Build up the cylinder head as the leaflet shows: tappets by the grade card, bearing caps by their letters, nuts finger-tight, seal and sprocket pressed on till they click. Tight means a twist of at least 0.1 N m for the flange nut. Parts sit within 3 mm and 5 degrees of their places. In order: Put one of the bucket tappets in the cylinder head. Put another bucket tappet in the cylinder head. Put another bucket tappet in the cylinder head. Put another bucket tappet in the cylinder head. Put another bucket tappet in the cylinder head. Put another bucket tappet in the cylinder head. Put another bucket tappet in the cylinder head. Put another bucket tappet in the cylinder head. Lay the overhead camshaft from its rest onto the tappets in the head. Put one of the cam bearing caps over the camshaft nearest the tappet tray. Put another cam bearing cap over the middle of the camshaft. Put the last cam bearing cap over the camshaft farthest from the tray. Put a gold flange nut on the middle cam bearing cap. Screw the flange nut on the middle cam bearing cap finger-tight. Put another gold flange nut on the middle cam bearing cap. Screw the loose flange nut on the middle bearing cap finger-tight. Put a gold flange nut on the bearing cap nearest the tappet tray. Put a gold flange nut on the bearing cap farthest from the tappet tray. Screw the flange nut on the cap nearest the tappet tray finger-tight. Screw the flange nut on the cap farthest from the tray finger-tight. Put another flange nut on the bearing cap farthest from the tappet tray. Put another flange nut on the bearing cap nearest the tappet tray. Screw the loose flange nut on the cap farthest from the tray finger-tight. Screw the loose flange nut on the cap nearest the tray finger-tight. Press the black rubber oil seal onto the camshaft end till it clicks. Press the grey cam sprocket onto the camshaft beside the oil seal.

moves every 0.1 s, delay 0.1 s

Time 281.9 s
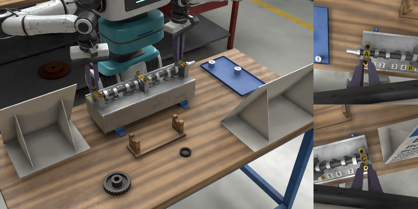C538 R442708538499600500401499488012e369649550 L522708589500600500428500431012e583650632

R501501499499535499500 L500500500500534500500
R501500499499531500500 L500500500500530500500
R501500499500526500500 L500500500500524500500
R501500499500520500500 L500500500500518500500
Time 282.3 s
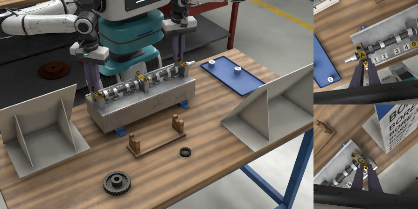C538 R442708537500600500407500537013e369649550 L522708589500600500403500475012e583651632

R501500499500512499500 L500500500500511500500
hold
hold
L500500500500504500500
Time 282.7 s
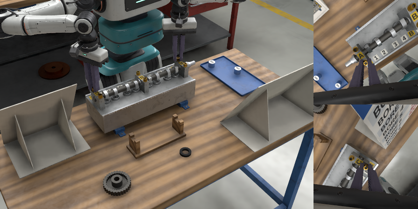C538 R442708537500600500415500553013e369648550 L522708589500600500400500492012e583651632

L500500500500509500500
L500500500500519500500
L500500500500528500500
L500500499500530500500
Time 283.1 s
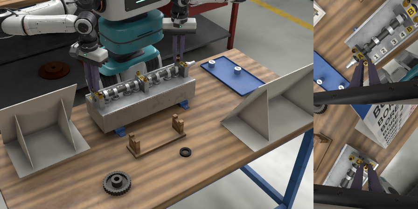C538 R442708537500600500415500553013e369648550 L522708589500600500400500506013e583652632

L500500499500527500500
L500500500500522500500
L500500500500517500500
L500500500500509500500
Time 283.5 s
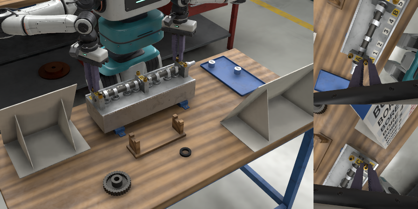C538 R442708537500600500415500553013e369648550 L522708589500600500410500544014e582653631

hold
hold
R501500500500500500513 L500500500500500500512
hold
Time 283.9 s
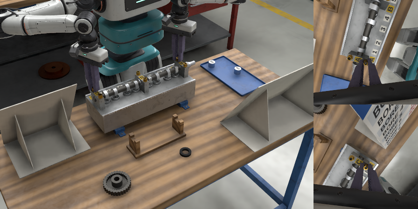C538 R442708537500600500415500553013e369648550 L522708589500600500414500551014e582653631

hold
hold
hold
hold
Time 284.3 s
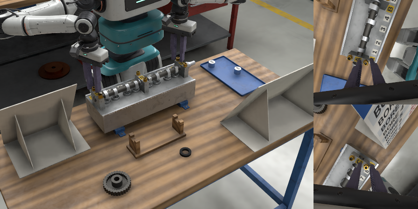C538 R442708537500600500415500553026e369649550 L522708589500600500414500551026e582653631

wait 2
R499494499 L500494500
R497487499 L500485500
R488479499 L500471500e500474501
R479473498 L500463500500498500500e498462502
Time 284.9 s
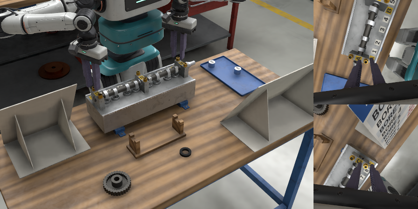C538 R441704537500600500415500553026e369648550 L522703589500600500414500551026e582651631

R475474497 L500470500500484500500e498472502
R477480497 L500483500501471501500e499485502
R484486498 L501491500501469501500e499489502
R490491499 L501494500500474500500
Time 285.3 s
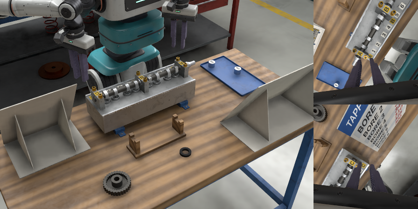C538 R431694536500600500416500554026e362636561 L522692589500600500403499524026e582639632

L500495500500483500500
R498500500 L499497500500490500500
hold
R500500500 L500500500
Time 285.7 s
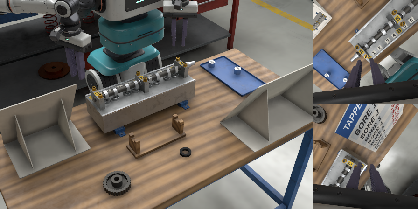C538 R429693536500600500416500554026e361634565 L522690589500600500400500501026e582637633

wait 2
B500500501
B502500511
B505500526
B507500537
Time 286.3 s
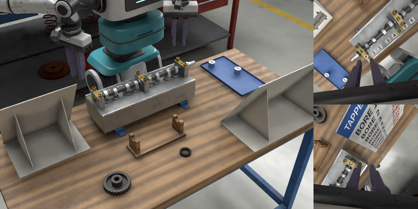C538 R431692535500600500415500553026e362634563 L522690590500600500400500500026e582637634

L502500500500499500500 B506500535
B503500520
L498500500
L498500500
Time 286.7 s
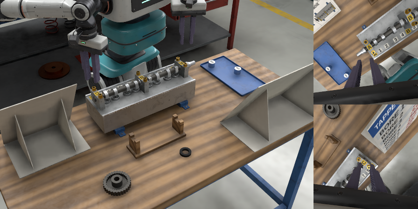C538 R444692531500600500410499544026e372634552 L530690593500600500401500490026e584636643

hold
hold
hold
hold
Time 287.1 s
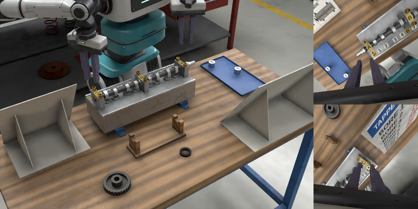C538 R443692531500600500411500545026e372634552 L529690593500600500400500490026e584637643

hold
Re500507497
Re501514494
Re501518493
Re502517493
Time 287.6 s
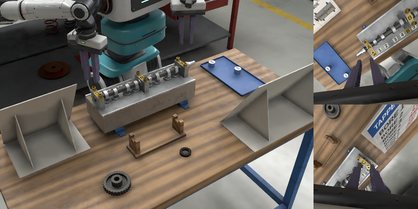C538 R443692531500600500410500545026e372637551 L529690593500600500400500490026e584636643

Re502517493
Re502514494
Re503513494
hold
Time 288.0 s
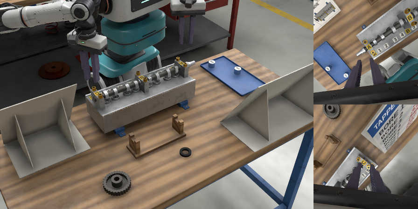C538 R443692531500600500411500545026e372644549 L529690593500600500400500490026e584636643

Re501509496
hold
Re502508496
Re502509495
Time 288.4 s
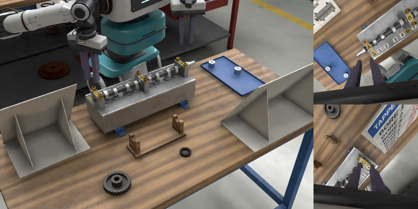C538 R443692531500600500411500545026e373648547 L529690593500600500400500490026e584636643

hold
Re503506496
Re503509497 Le500499500
hold
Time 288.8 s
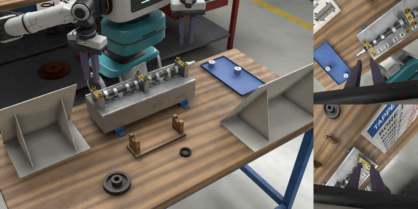C538 R443693531500600500411500545026e374651546 L529690593500600500400500490026e584637643

Re502506497 Le500499500
hold
hold
hold
